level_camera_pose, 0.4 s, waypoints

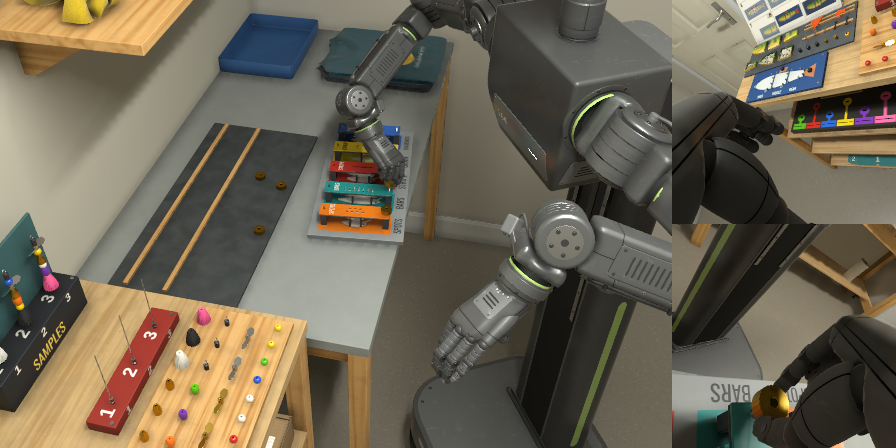R 101 1062 1323, 0 100 0, 73 0 -68, 12, tips 14 22 104, 13 54 106, 6 38 52, -8 36 47, -19 35 42. L 158 770 604, 0 100 0, 90 0 43, 81, tips 13 10 103, 18 -89 104, 3 -90 105, -11 -90 102, -24 -88 86. Base. Camera 1963, -1 67 74, 100 2 0
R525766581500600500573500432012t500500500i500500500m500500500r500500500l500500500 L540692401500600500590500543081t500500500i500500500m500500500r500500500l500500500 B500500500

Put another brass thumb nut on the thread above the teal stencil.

R525766581500600500573500432000t501512497i502489496r500499500l501499501
